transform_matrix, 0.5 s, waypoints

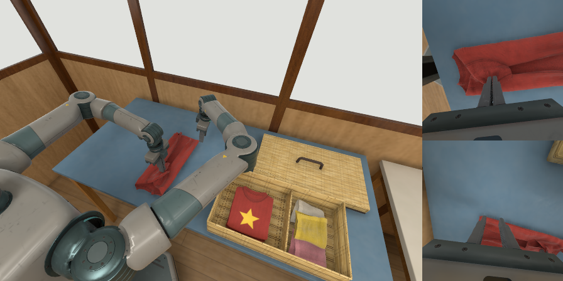R 743 -155 902, 9 17 -98, -99 -8 -11, 37. L 504 -32 842, 0 2 -100, 100 0 0, 3. Base. Camera 64 -476 1658, 64 26 -72, 38 -93 1
right matrix: 0.093 -0.991 0.091 0.743 -0.983 -0.077 0.169 -0.155 -0.160 -0.105 -0.981 0.902; gripper: 0.037
left matrix: 0.003 1.000 -0.002 0.504 1.000 -0.003 0.018 -0.032 0.018 -0.002 -1.000 0.842; gripper: 0.003
base: 0.000 0.000 0.000

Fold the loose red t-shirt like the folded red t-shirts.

right matrix: 0.093 -0.991 0.091 0.743 -0.983 -0.077 0.168 -0.155 -0.160 -0.105 -0.981 0.902
left matrix: 0.004 1.000 -0.002 0.495 0.969 -0.004 0.245 -0.054 0.245 -0.003 -0.969 0.834; gripper: 0.005
